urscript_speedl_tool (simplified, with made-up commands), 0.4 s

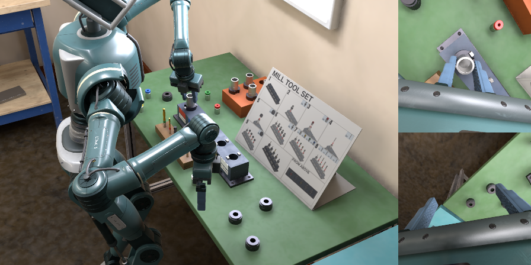R 10 985 1016, 0 100 -1, 8 1 100, 110. L -35 1077 1600, 11 95 28, 92 0 -40, 32. Base. Camera 2014, 0 61 79, 100 0 0

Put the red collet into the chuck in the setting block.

right: speedl(in_tool([0.000, 0.000, 0.000, 0.00, 0.00, 0.00]), a=5)
right: rq_move(0)
left: speedl(in_tool([0.001, 0.002, -0.003, 0.00, 0.00, 0.00]), a=5)
left: rq_move(157)
set_base([0.000, 0.000, 0.000])
